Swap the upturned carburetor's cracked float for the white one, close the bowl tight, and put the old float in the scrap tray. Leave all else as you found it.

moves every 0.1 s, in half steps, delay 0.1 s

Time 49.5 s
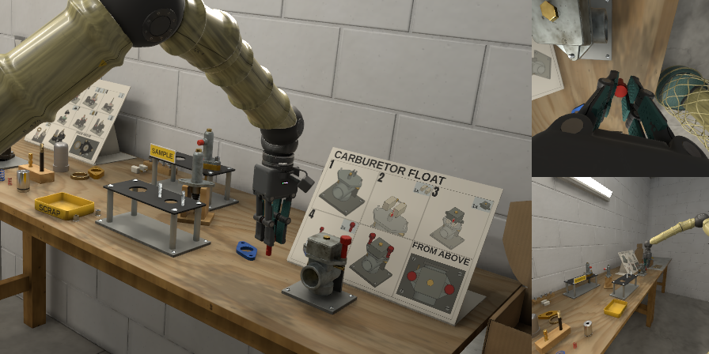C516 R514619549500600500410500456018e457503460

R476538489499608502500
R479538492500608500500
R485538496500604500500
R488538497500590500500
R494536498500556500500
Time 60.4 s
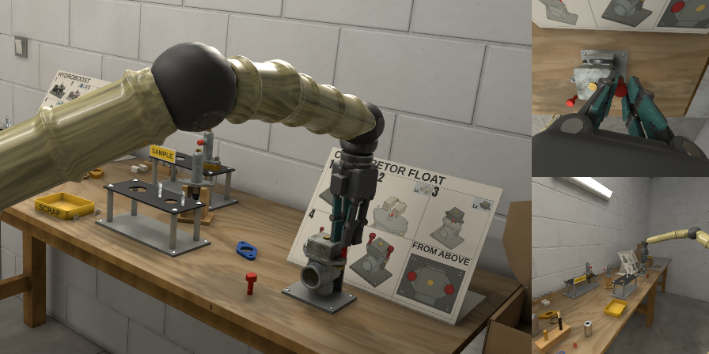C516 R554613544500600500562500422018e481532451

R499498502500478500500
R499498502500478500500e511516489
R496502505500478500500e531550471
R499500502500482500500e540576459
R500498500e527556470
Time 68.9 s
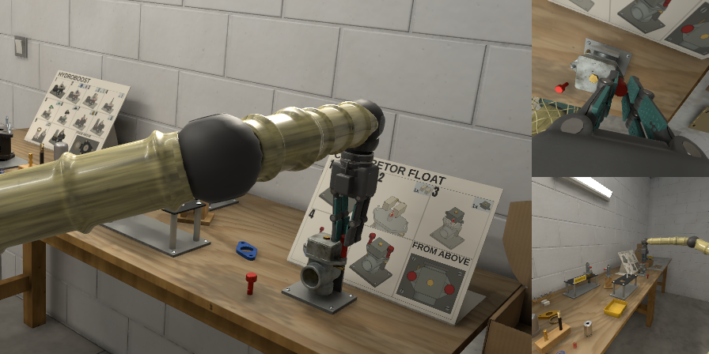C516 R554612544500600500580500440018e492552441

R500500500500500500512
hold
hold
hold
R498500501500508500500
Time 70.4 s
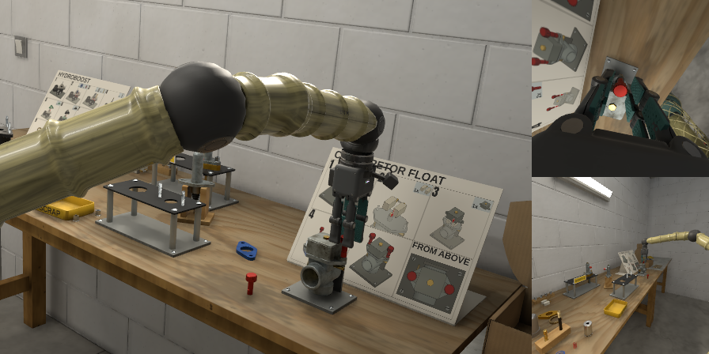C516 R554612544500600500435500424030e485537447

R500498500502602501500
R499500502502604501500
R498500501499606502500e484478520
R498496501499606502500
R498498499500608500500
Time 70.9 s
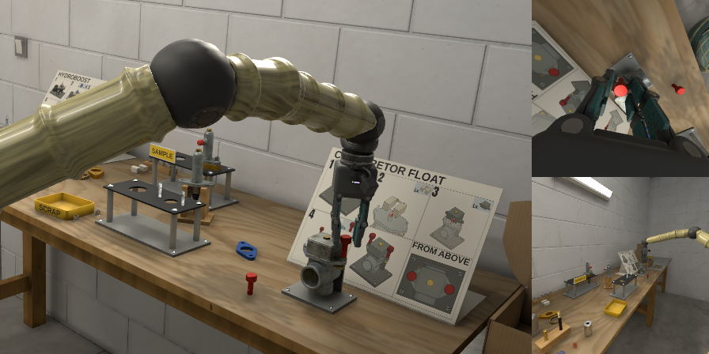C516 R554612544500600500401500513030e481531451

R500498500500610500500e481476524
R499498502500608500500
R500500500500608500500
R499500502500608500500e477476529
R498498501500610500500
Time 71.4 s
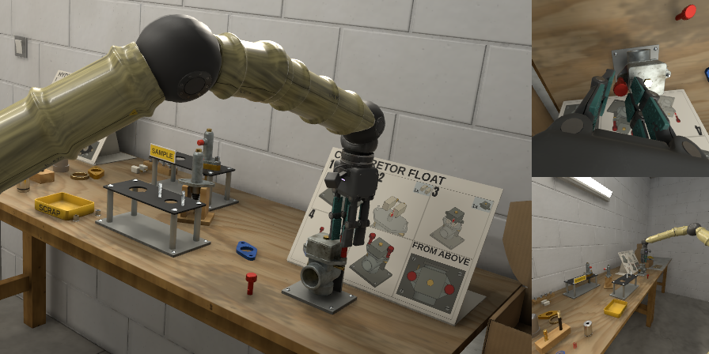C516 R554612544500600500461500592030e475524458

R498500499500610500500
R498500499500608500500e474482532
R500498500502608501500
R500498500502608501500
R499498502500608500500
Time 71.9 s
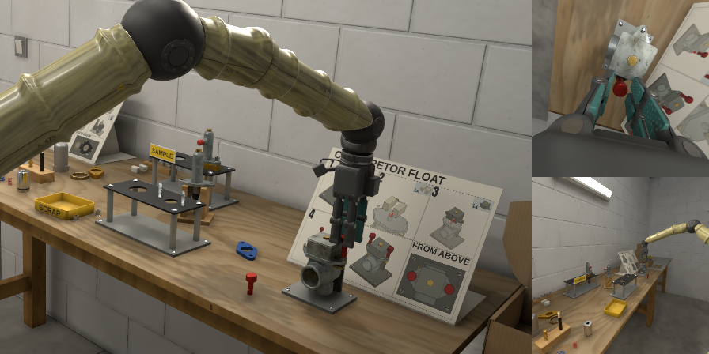C516 R554612544500600501561500580030e468518467

R498498501500610500500e474488543
R498498501500610500500
R501500498500608500500
R500500500500608500500e475496545
R498500501500608500500
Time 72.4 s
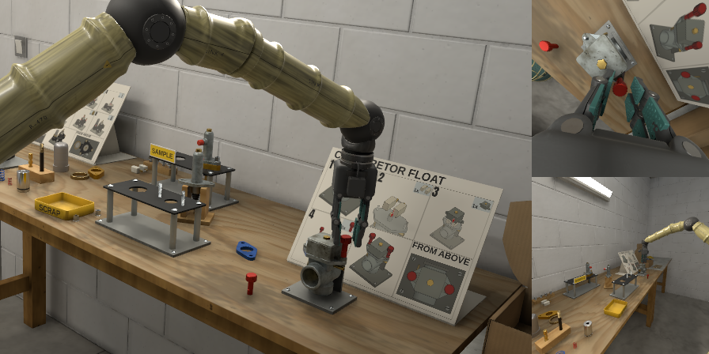C516 R554612544500600500599500487030e460515480

R498500499500588500500
R500500500500544500500
hold
R500500500500500500500
R498500499500500500480
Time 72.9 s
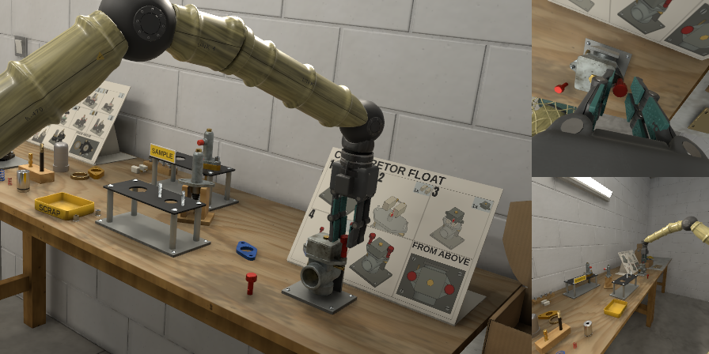C516 R554612544500600500580500440030e455515487

hold
hold
hold
R499498502500478500500
R499498502500434500500
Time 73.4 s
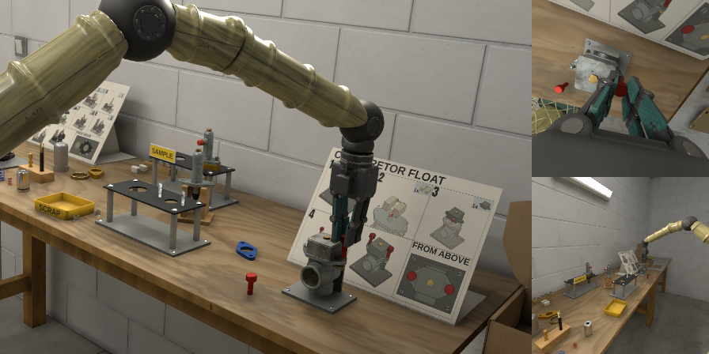C516 R554612544500600500584500446018e456515486

R500498500500402500500e529502456
R500498500500392500500
R500498500500392500500
R499498502500392500500e532510451
R499498502500390500500
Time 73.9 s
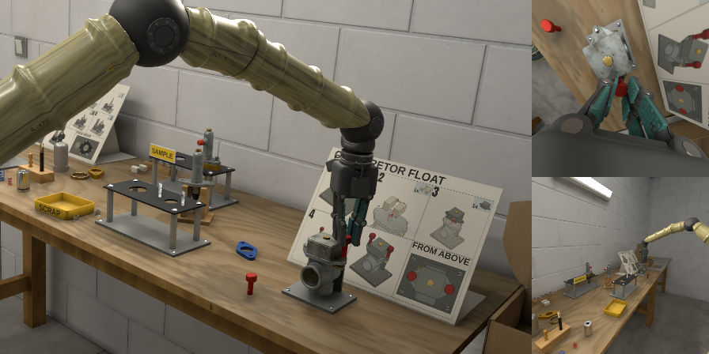C516 R554612544500600499595500531018e461515478

R500498500502390501500
R499498502500392500500
R499498502500392500500e531520457
R499498502500390500500
R500498500500390500500
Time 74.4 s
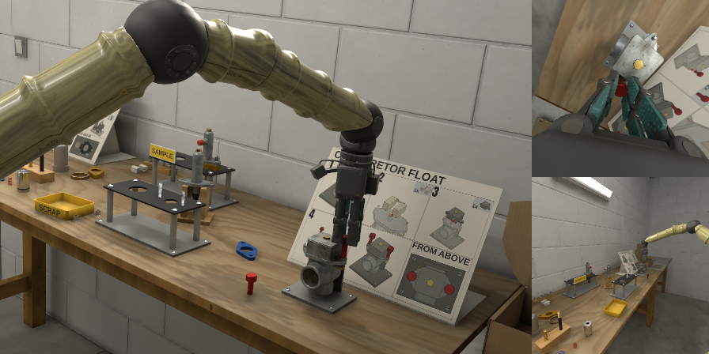C516 R554612544501600499521500598018e469519466

R500498500500392500500
R499498502500392500500e528528466
R499498502500392500500
R500500500500390500500
R500500500500390500500e524528473
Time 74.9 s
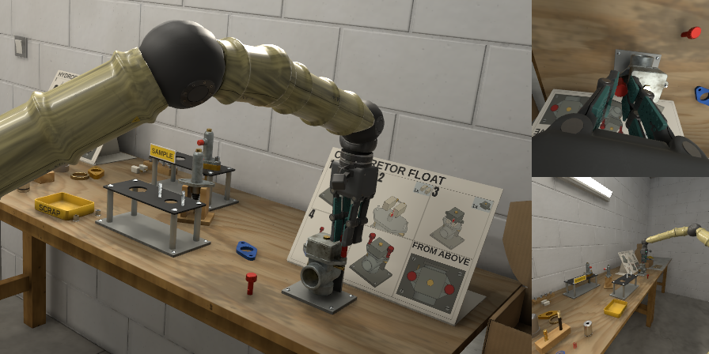C516 R554612544500600500426500567018e476525456

R499500502500392500500
R500500500500392500500
R500500500500394500500e520528479
R500500500500396500500
R500500500500396500500
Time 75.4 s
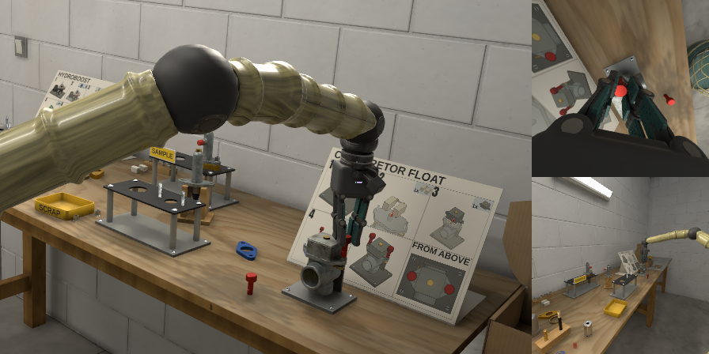C516 R554612544500600500408500461018e483534449

R500500500500396500500e515526483
R500500500500396500500
R500500500501396498500e516526488
R500500500501396498500
R500500500501396498500
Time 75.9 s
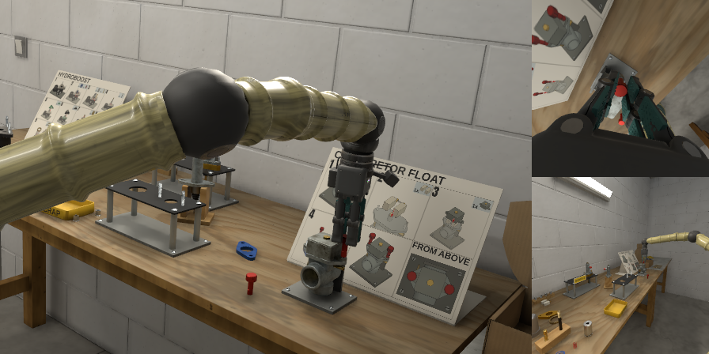C516 R554612544500600500473500404018e486539446

R500500500501396498500e511522489
R500500500501396498500e514528487
R499500502500394500500e522556479
R499500502500398500500e533586478
R500500500502434501500e524566482
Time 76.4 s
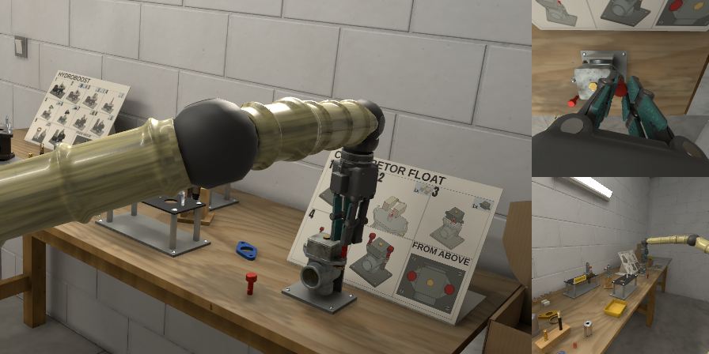C516 R554612544500600499566499425018e490548442

R500500500502476501500
hold
hold
R500500500500500500512
hold
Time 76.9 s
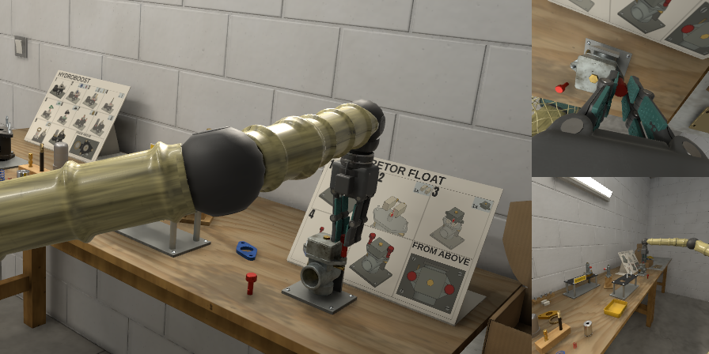C516 R554612544500600500580500440018e493556440

hold
hold
R498500501500520500500
R498500501500562500500e498494499
R498498501500592500500
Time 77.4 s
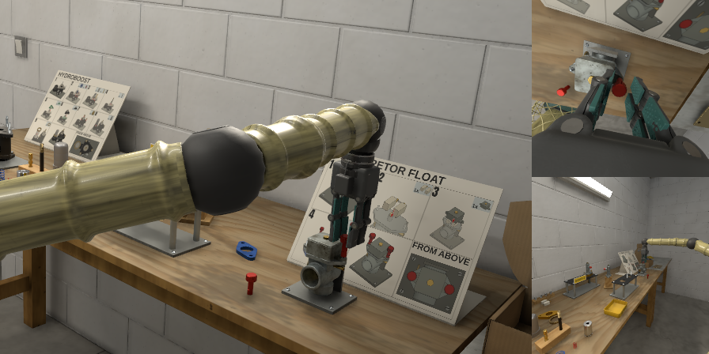C516 R554612544500600500572500431030e493556440

R498498501502600501500
R498498501500602500500e486462506
R498500499500602500500
R499498502500602500500
R499498502500602500500e492482508
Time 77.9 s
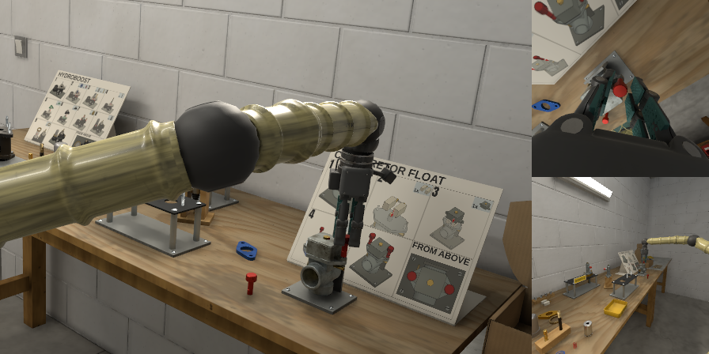C516 R554612544500600500484500401030e490549442

R500498500500602500500
R500500500500602500500
R498498501502600501500e492482506
R498498501502600501500
R500498500500602500500e492482508
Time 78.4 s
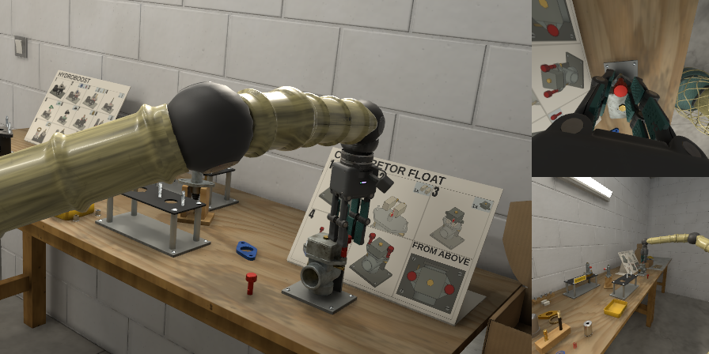C516 R554612544500600500409500458030e488543444

R500498500500602500500
R498500499499602502500
R498498501499604502500e488480513
R499498502500606500500
R500500500500606500500
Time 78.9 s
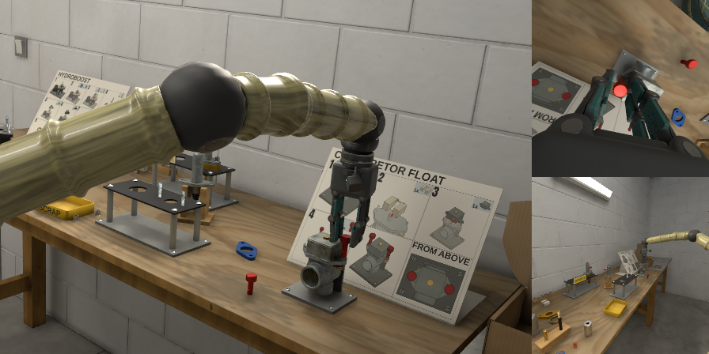C516 R554612544500600500415500552030e485538447

R498498499500606500500e486476515
R498498501500606500500
R500500500502606501500e485478517
R499498502502606501500
R498498501500608500500e482476522
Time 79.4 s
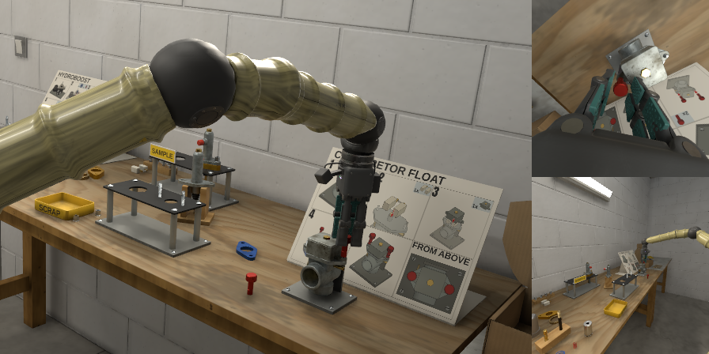C516 R554612544500600500510500599030e479529453

R498498501500608500500
R498500501500606500500
R500500500500606500500e480478526
R500498500500606500500
R500498500499606502500
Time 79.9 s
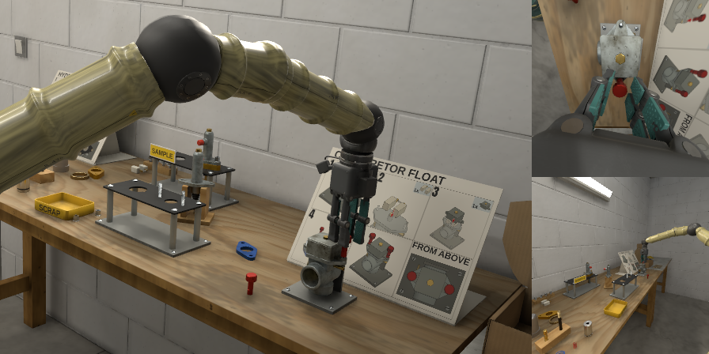C516 R554612544500600500586500552030e475524458

R499498502502608501500e477480531
R498498501500608500500
R499498498500606500500
R500500500500586500500
R498500501500562500500e472484542
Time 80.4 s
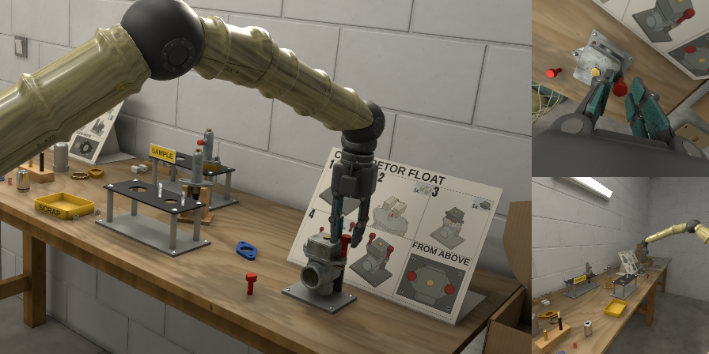C516 R554612544500600500589500455030e468518468

R500500500500548500500e465484551
R498498501500544500500e460486564
R498500501498542499500e448492583
R500500500498526499500e459496565
R499498502
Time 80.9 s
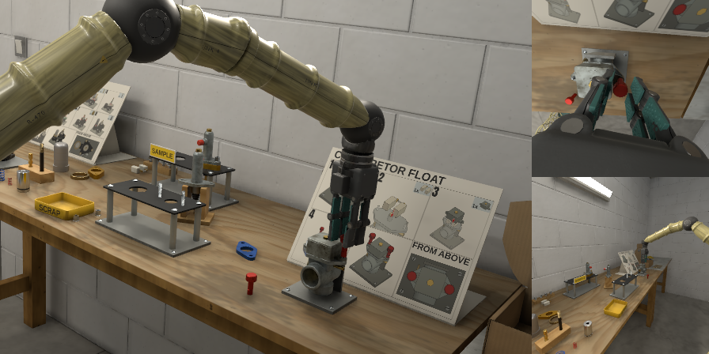C516 R554612544500600500561500421030e457515484

hold
R501502498500500500480
hold
hold
hold
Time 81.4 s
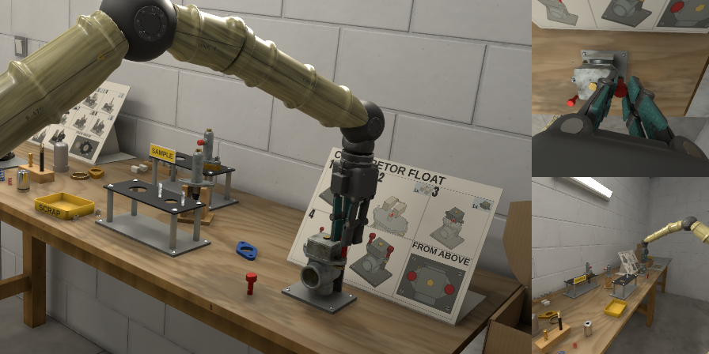C516 R554612544500600500560500420018e456515487

R498498499500494500500
R498498499500458500500
R498498499500416500500
R500498500500396500500
R500498500500394500500e530506452
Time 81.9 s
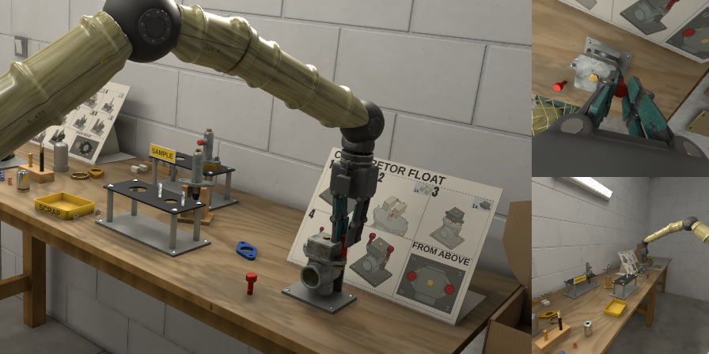C516 R554612544500600500588500452018e458515484

R500498500500394500500
R500498500500394500500
R500498500502394501500e530512452
R500498500502392501500
R500498500500392500500
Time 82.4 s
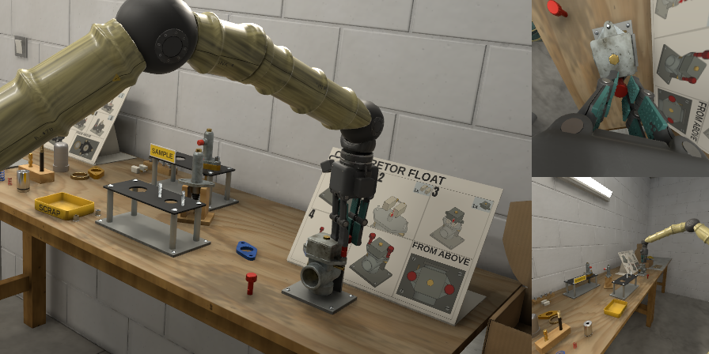C516 R554612544500600500587500550018e465517472

R500498500500394500500e528518458
R500498500500394500500
R500498500500394500500
R500498500500394500500e527524464
R500498500500394500500
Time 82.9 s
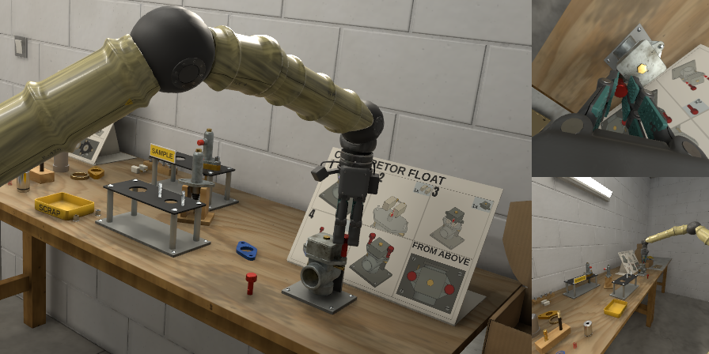C516 R554612544500600499502501600018e472521462

R500498500500392500500
R499498502500392500500e523526471
R499498502500394500500
R500498500500394500500
R500498500500394500500e519528476
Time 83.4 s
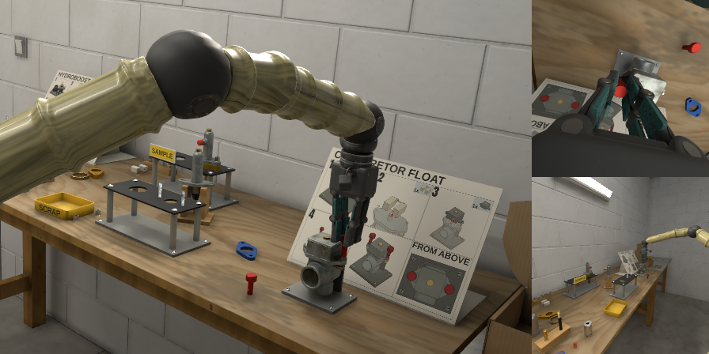C516 R554612544500600500416500554018e479528454

R499498502500394500500
R499498502502392501500
R499498502500392500500e516526480
R499498502500394500500
R500498500502394501500
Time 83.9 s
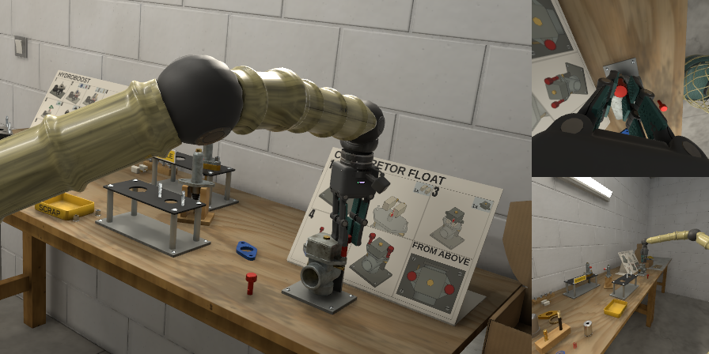C516 R554612544500600499410500456018e484535448

R499498502500394500500e513524485
R499498502500396500500
R500498500500398500500
R500498500501398498500e510520488
R500498500500398500500
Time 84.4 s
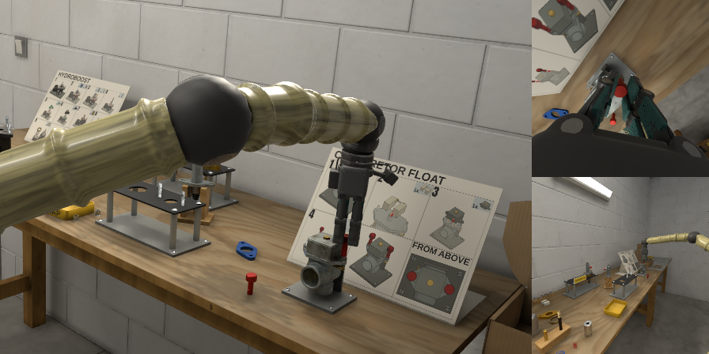C516 R554612544500600500489500401018e487541445

R500500500500398500500e511524491
R500500500500398500500
R498500501500398500500
R498496501501422498500e506514493
R498490499500464500500
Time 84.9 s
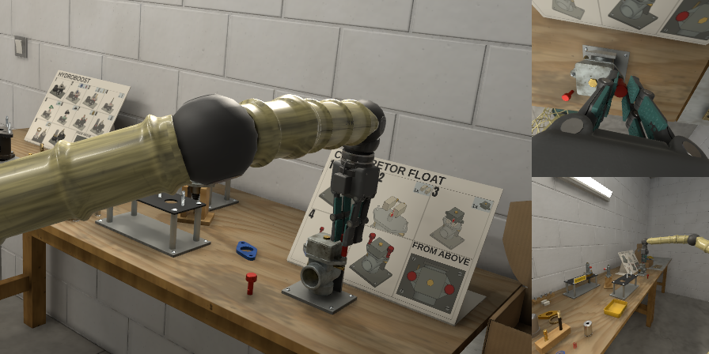C516 R554612544500600500574500433018e489547443

R498488499500492500500
R498488501
R498492501
hold
hold
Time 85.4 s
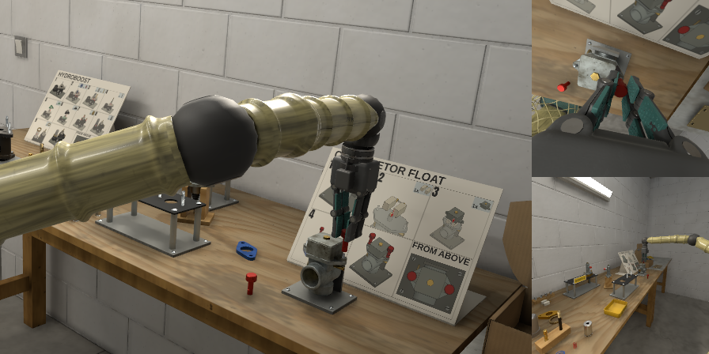C516 R554609544500600500580500440018e490547442

R499492496
R495486486500504500500
R492496462500520500500
R488512437500536500500
R487532420499548502500
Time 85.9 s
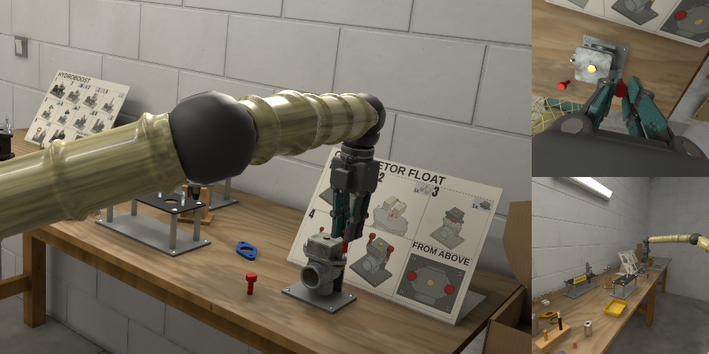C516 R552609536501600500570499429018e489545433

R486546415501554502500e499504415
R486560422499556502500e500514419
R488568432499556502500
R491572452500552500500
R494572469500544500500
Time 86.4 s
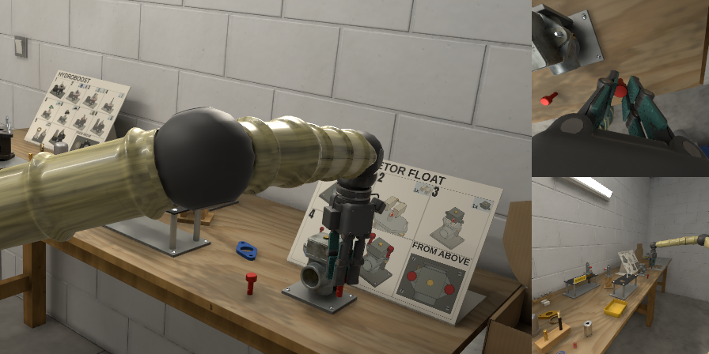C516 R549626516500600500525500403018e489547414

R495554486500526500500
R499532498500510500500e505516497
R498516499
R500508500
R499502502
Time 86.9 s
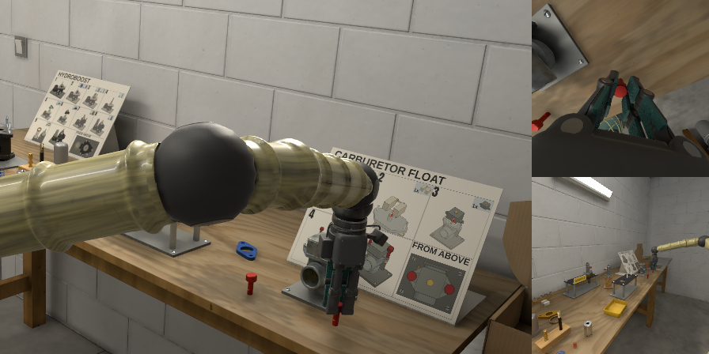C516 R549636514500600500513500401018e490550413

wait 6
R498498501
hold
hold
hold
R500506500
R500514500
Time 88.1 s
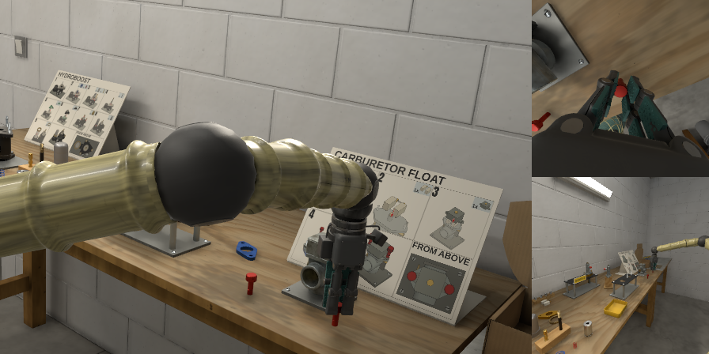C516 R549636514500600500513500401018e490550413

R498516499
R498512501
R498508501
R500504500
R500502500
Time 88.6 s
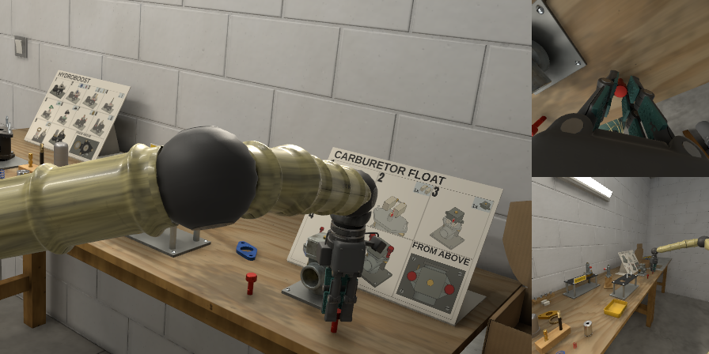C516 R549639514500600500513500401018e490551414

R500502500500500500516
hold
hold
hold
hold
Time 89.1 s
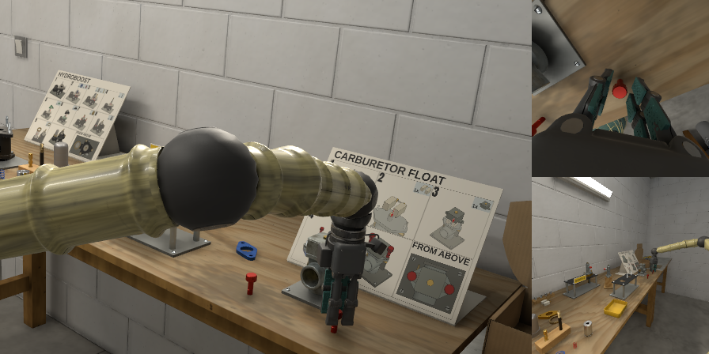C516 R549640514500600500513500401034e490552414

hold
hold
hold
hold
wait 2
R498484501
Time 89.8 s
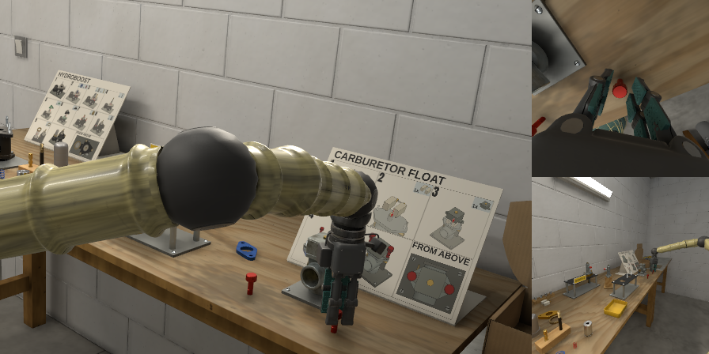C516 R549640514500600500513500401034e490551414

R498464501500502500500
R498436506500510500500e492476500
R498416514500522500539e490468508
R495408534500536500500e488458528
R491410554500544500500e486452550
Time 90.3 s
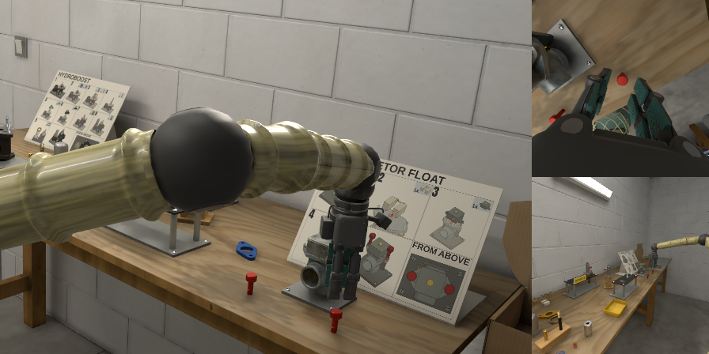C516 R549624516500600501501501400050e488546414

R490420572498548499500e487458569
R489432584498548499500
R489446592500548500500
R488458594502548501500
R488480588500542500500
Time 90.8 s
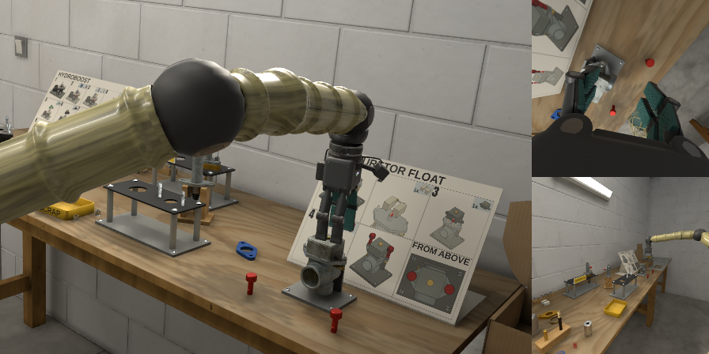C516 R546605538500600500456500410073e485535433

R490500574500532500500e495502571
R496516545500518500500e502512538
R500524515
R500520500
R498510499502500499500
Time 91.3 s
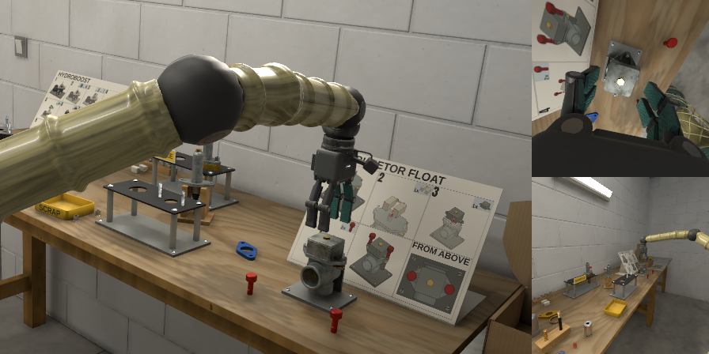C516 R545608551500600500439499421073e484536449

hold
R498500499500500500500
R500500500
hold
hold
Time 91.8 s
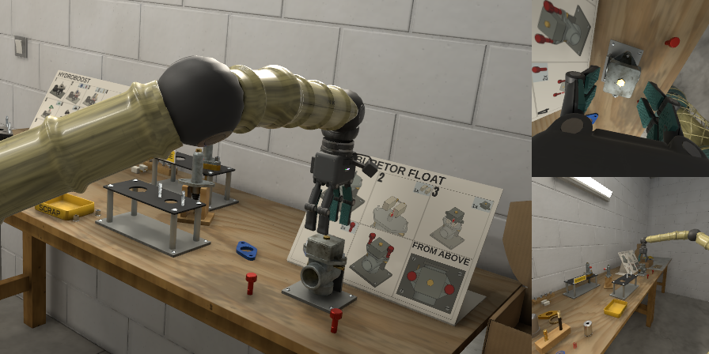C516 R545608551500600500439500421073e484536448

R498510499
R500522500
R500536500
R500542500
R501534498
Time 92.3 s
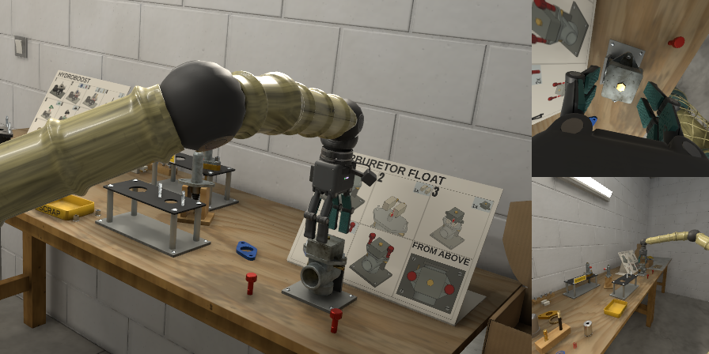C516 R545614551500600500439500421073e485537448

R500522500
R498512499
R498506499
R500502500
R499500502500502500476
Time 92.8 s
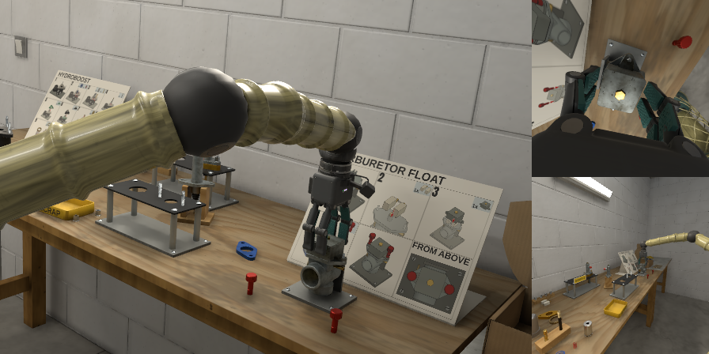C516 R545619551500600500439500421073e485539448

hold
hold
hold
hold
hold
R500486500
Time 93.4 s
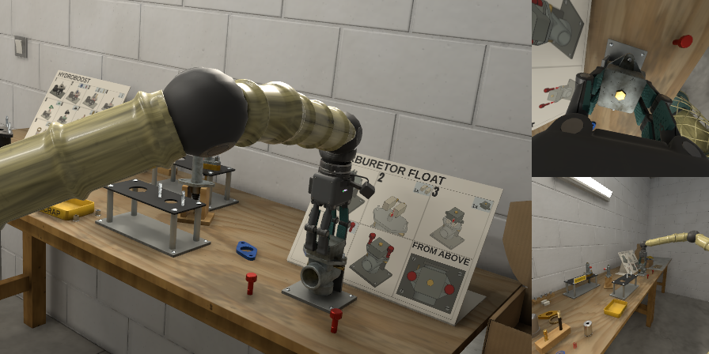C516 R545619551500600500438500421057e485539449

R500474500
R498464499e497492497
R496460499e496490493
R486468484
R470478465
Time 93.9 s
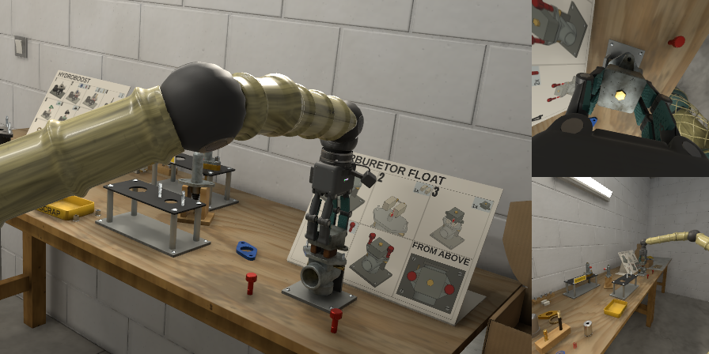C516 R545613551500600500438500421057e485537448

R453492444
R443510430e493480413
R443534430e497494414
R449556438e499504427
R459574451e506514450
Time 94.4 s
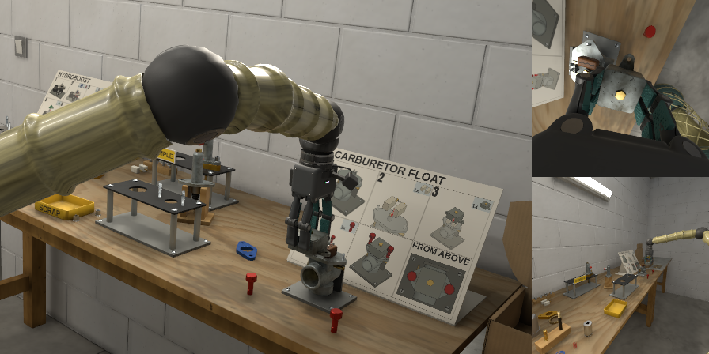C516 R533614536501600500438501421057e483531429

R468584464e509522467
R481586478e513528485
R490578491e513526499
R495556496e512522503
R498532499
